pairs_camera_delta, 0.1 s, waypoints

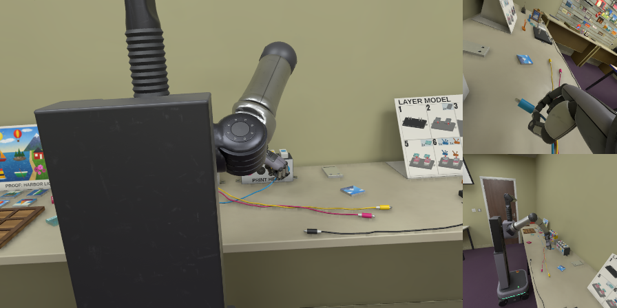R 156 80 1177, 17 79 59, 83 20 -52, 0, tips 14 29 90, 16 41 91, 6 37 53, -9 35 47. Base. Camera 490, -6 -96 -29

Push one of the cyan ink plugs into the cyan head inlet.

position x=+31 y=+2 z=+21 rotation rx=+0.1 ry=-21.5 rz=-3.5 thumb thumb_x=+3 thumb_y=+20 thumb_z=-12 index index_x=+4 index_y=-17 index_z=-14 middle middle_x=+0 middle_y=+0 middle_z=+0 ring ring_x=+0 ring_y=-1 ring_z=+1 | base forward=+0 left=+0 turn_left=+0.0
